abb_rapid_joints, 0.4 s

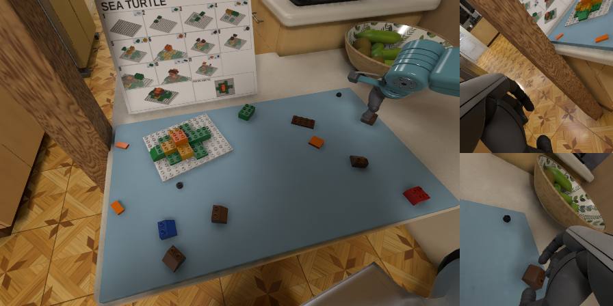R joints 54 92 -54 110 48 -71 89, 466 -561 59, 0 0 -100, 52 -85 0, 26, tips 17 18 106, 16 75 108, 7 44 74. L joints 92 102 -77 129 91 -51 2, 428 383 136, 0 0 -100, -91 42 0, 26, tips 16 -18 106, 16 -75 107, 6 -44 74. Torso joints 172. Base. Head -24 52. Camera 198 -31 471, 56 -25 -79, -41 -91 0
T_ROB_R: MoveAbsJ [54.5,92.0,-54.0,110.2,48.2,-71.2,88.9], vmax, fine, tool0;
T_ROB_R: g_MoveTo 26.1;
T_ROB_R: Set_thumb [16.7,18.4,106.4];
T_ROB_R: Set_index [16.4,75.3,107.7];
T_ROB_R: Set_middle [6.5,43.6,73.8];
T_ROB_L: MoveAbsJ [92.3,102.2,-77.5,128.8,90.8,-51.5,2.4], vmax, fine, tool0;
T_ROB_L: g_MoveTo 26.5;
T_ROB_L: Set_thumb [16.2,-17.9,106.4];
T_ROB_L: Set_index [16.3,-75.0,107.2];
T_ROB_L: Set_middle [6.3,-43.7,73.9];
Set_torso [171.7];
Set_base [0.0,0.0,0.0];
Set_head [-24.0,52.1];

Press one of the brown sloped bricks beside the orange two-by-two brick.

T_ROB_R: MoveAbsJ [54.1,92.0,-54.3,109.1,48.3,-70.7,89.0], vmax, fine, tool0;
T_ROB_R: g_MoveTo 26.0;
T_ROB_R: Set_thumb [16.6,18.3,106.4];
T_ROB_R: Set_index [16.3,75.0,107.7];
T_ROB_R: Set_middle [5.7,43.1,73.4];
T_ROB_L: g_MoveTo 27.0;
T_ROB_L: Set_thumb [15.4,-18.0,106.8];
T_ROB_L: Set_index [16.0,-75.0,107.2];
T_ROB_L: Set_middle [6.3,-43.8,73.5];
Set_base [0.2,0.0,0.0];
